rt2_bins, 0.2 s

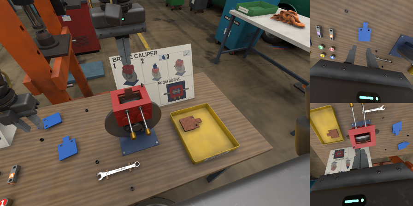R 476 -45 403, -1 0 -100, -8 100 0, 1. L 480 290 212, 0 0 -100, 4 -100 0, 30. Base. Camera 126 -22 616, 63 -19 -75, -29 -96 0

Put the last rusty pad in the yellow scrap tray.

0 128 128 128 128 128 128 243 128 128 128 128 128 128 186 128 128 128
